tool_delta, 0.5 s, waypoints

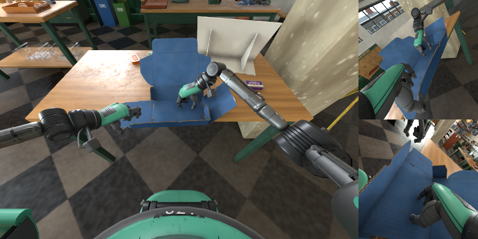R 37 446 399, 3 100 0, -99 3 11, 28, tips 15 17 125, 15 77 125, 6 43 74, -10 40 66, -22 39 59. L -185 401 269, 18 96 21, -62 28 -73, 28, tips 16 -17 106, 16 -77 108, 6 -44 75, -10 -41 66, -22 -39 60. Base. Head 0 46. Camera 1264, 0 81 58, 100 0 0

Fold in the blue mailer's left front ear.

R502500517505501500509t500500500i499516500m500500500r500500499l500500500 L489461524505495486499t499501501i500500500m500500501r500500500l501500500 B500500500
